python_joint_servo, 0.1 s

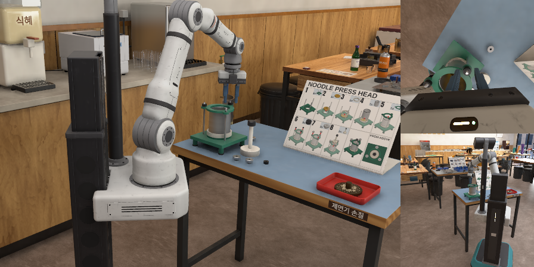R joints -52 20 96 0 64 -35, 382 410 187, -1 0 -100, 100 -5 -1, 34. Torso joints 392. Base. Camera 49 -1415 656, 11 94 -32, 99 -11 3
arm.servo_j([-0.903, 0.356, 1.682, 0.006, 1.109, -0.619])
arm.gripper.move(0.034)
torso.move(0.392)
base.move(0.000, 0.000, 0.000)

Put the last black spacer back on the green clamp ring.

arm.servo_j([-0.862, 0.316, 1.684, 0.006, 1.149, -0.590])
